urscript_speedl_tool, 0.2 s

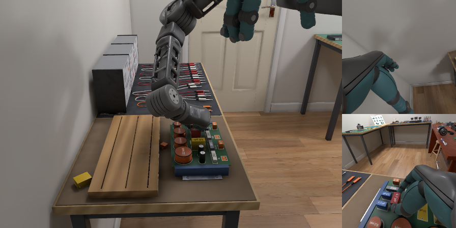R 76 456 814, -2 80 60, 100 1 2, 15, tips 15 26 124, 16 67 125, 6 45 63, -10 43 55. L 118 55 339, 0 100 0, 90 0 43, 96, tips 15 12 123, 21 -106 124, 4 -106 125, -13 -107 122. Base. Camera 514, 0 45 89, 100 1 0

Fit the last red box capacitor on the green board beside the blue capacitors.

speedl(in_tool([-0.008, 0.000, 0.010, 0.00, 0.00, 0.00]), a=5) # right
rq_move(254) # right
set_thumb([0.000, -0.009, 0.003]) # right
set_index([-0.002, 0.006, 0.004]) # right
set_middle([0.000, 0.000, 0.000]) # right
set_ring([0.000, 0.000, 0.000]) # right
speedl(in_tool([0.000, 0.000, 0.000, 0.00, 0.00, 0.00]), a=5) # left
rq_move(0) # left
set_thumb([0.000, 0.000, 0.000]) # left
set_index([0.000, 0.000, 0.000]) # left
set_middle([0.000, 0.000, 0.000]) # left
set_ring([0.000, 0.000, 0.000]) # left
set_base([0.000, 0.000, 0.00])
